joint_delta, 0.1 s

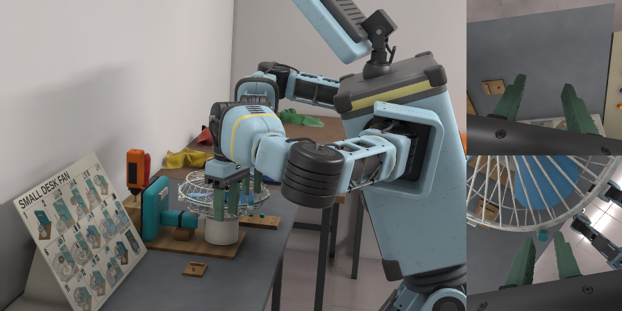R joints 119 10 -95 106 -82 82 -38, 372 34 199, -3 3 -100, -73 -69 0, 25. L joints 117 70 -86 126 97 -96 -144, 383 316 232, 0 0 -100, 35 94 0, 46. Torso joints 452. Base. Camera 121 1691 734, 17 -95 -26, -98 -19 5

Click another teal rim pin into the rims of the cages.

R520557525539528528434500 L499499499500499500501500 B500500500
